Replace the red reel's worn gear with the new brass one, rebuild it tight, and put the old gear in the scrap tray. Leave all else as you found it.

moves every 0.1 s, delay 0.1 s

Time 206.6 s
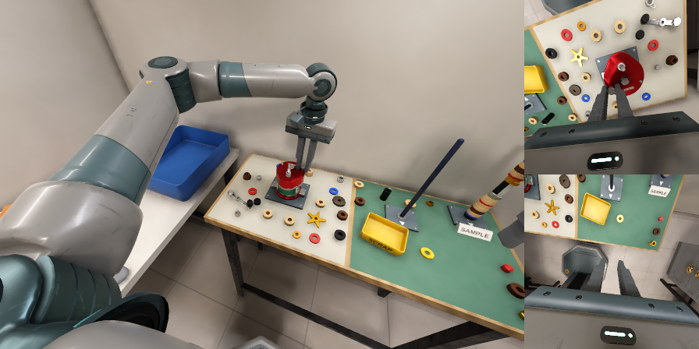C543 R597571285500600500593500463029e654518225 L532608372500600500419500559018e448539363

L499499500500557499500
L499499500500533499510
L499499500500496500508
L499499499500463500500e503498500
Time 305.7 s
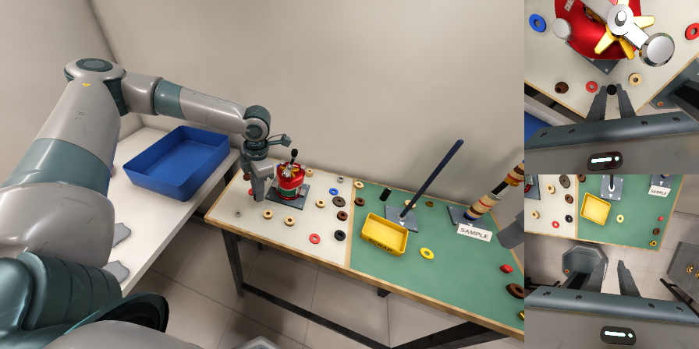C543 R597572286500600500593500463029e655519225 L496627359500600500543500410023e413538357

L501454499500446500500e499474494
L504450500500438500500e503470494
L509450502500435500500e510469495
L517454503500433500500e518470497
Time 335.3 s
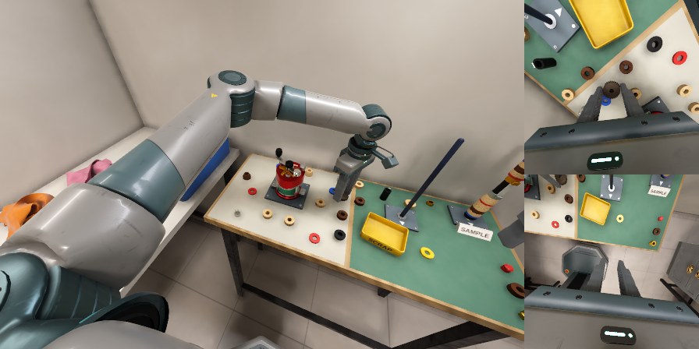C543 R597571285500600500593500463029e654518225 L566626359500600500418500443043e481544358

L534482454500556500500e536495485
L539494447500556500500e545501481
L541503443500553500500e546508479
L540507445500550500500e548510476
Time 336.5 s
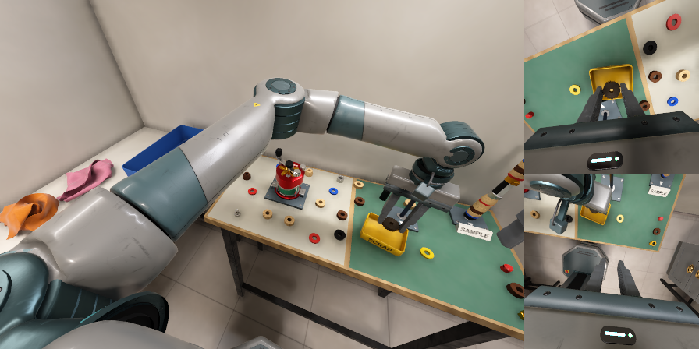C543 R597571286500600500593500463029e654518225 L589622328500600500417500556043e507545346

L498507499500501500500
L497516498500503500500
L496526498
L497528499
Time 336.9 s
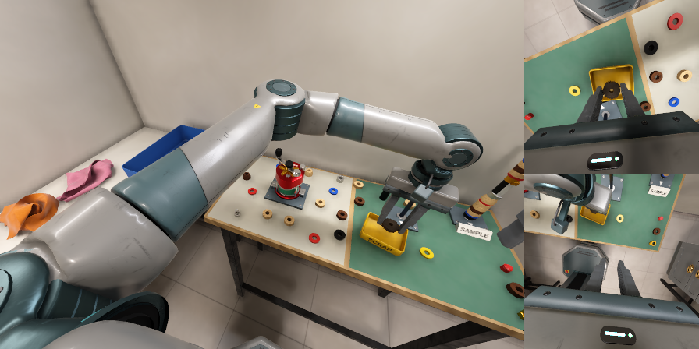C543 R597571286500600500593500463029e654518225 L589624328500600500417500556043e507546346

L498524499
L498518500e502510499
L499509499
hold
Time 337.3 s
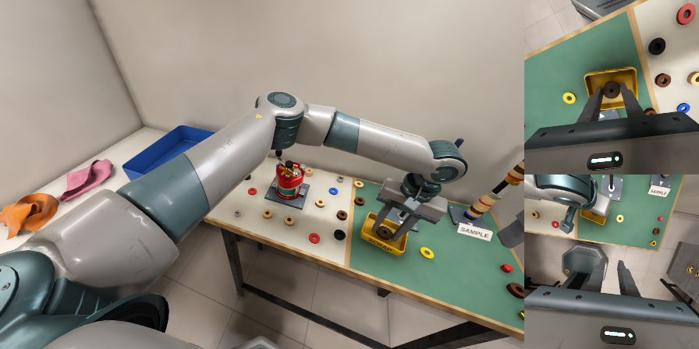C543 R597571286500600500593500463029e654518225 L589633327500600500418500558043e507551346

L499500499
hold
hold
L499500500500500500512
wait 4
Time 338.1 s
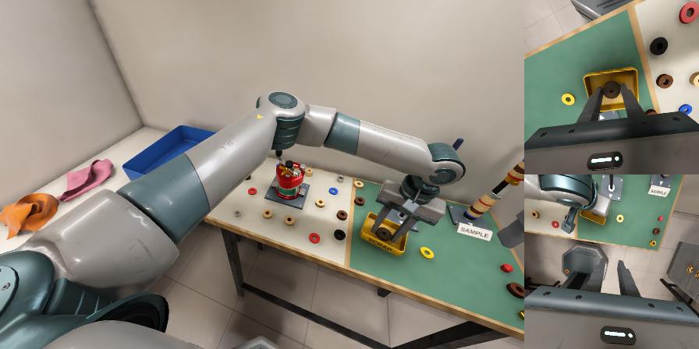C543 R597571286500600500593500463029e654518225 L589634328500600500418500558043e507551346

hold
hold
hold
L498494499
L498485499
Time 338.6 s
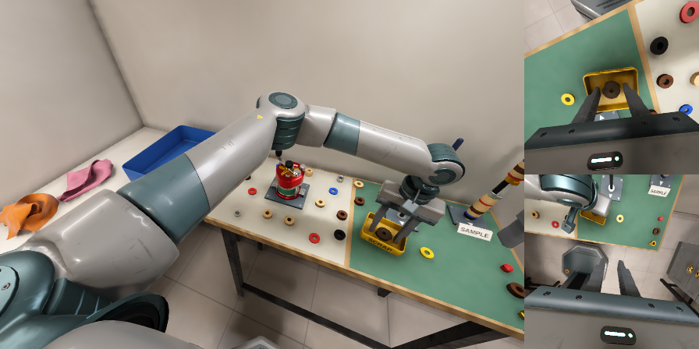C543 R597571286500600500593500463029e654518225 L589634328500600500418500558055e507551346

L498472499
L496459498
L491450496
L483444492e485466505
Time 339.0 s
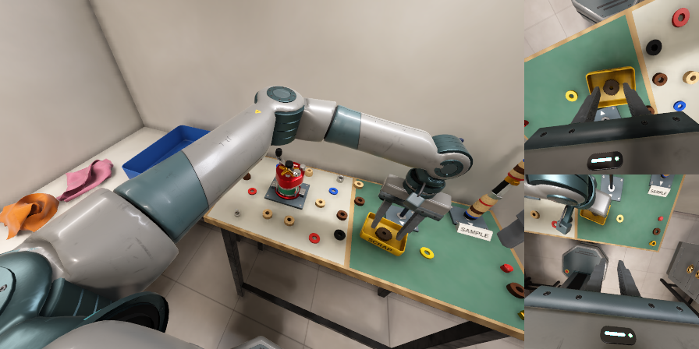C543 R597571286500600500593500463029e654518225 L588627327500600500418500558055e506547346

L477441489500500500525e482461505
L474439487
L473440486
L473441487
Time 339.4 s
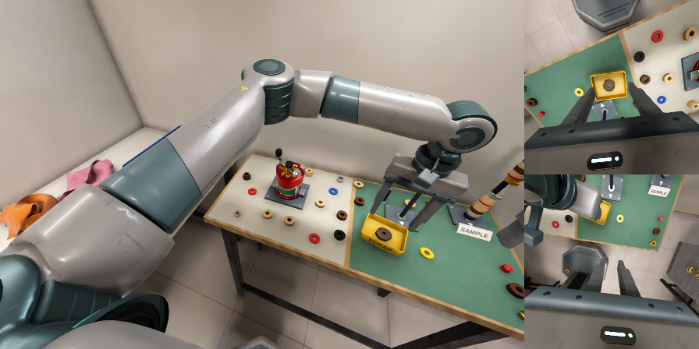C543 R597571286500600500593500463029e654518225 L582608324500600501418500558080e501535348

L476447488e483468500
L480457490
L487471493
L492485496
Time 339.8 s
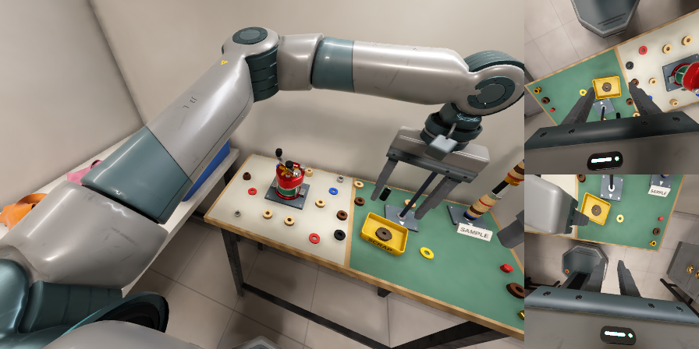C543 R597571286500600500593500463029e654518225 L575590320500600501418500558080e495524348

L497494499
hold
hold
hold
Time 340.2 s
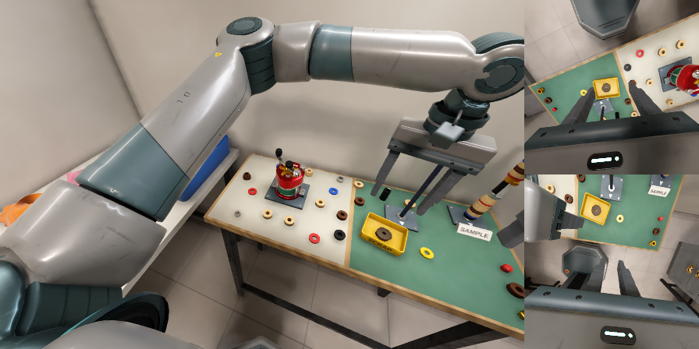C543 R597571286500600500593500463029e654518225 L573586320500600500418500558080e493522348

hold
hold
hold
hold
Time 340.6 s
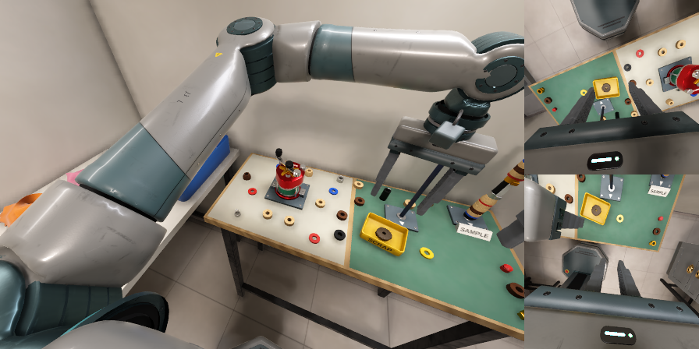C543 R597571286500600500593500463029e654518225 L573586320500600500418500558080e493522348

hold
L498499499
hold
hold
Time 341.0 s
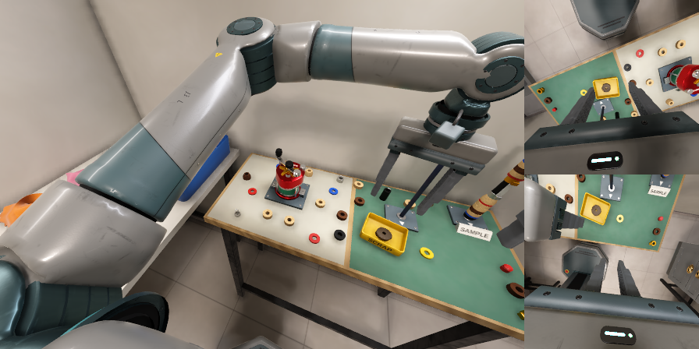C543 R597571286500600500593500463029e654518225 L573586320500600500418500558080e493522348

done
